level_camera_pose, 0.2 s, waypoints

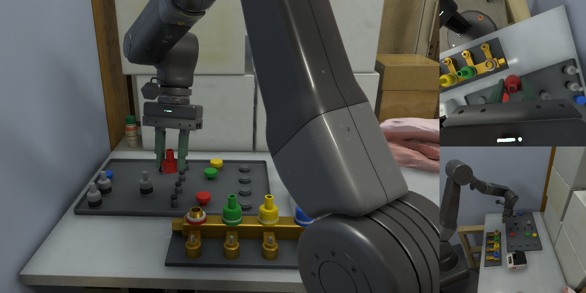R -103 341 720, -8 96 -25, -95 0 31, 35. Base. Camera 1228, 0 39 92, 100 1 0
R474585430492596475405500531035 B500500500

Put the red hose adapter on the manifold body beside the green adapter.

R482588421496596474401500516001
